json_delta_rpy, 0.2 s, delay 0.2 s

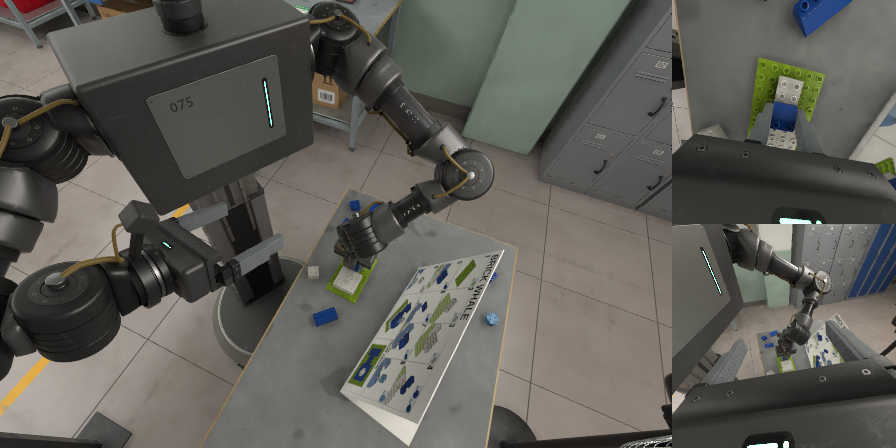R 338 -80 1328, -19 93 -31, 94 26 22, 110. L 290 201 840, -6 14 -99, 91 42 0, 31. Base. Camera 620 -146 1715, -45 36 -82, 60 80 3

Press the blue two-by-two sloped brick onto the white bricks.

{"left": {"rotation": {"roll": 0.1, "pitch": -0.1, "yaw": 0.2}, "grip": 0.00}}
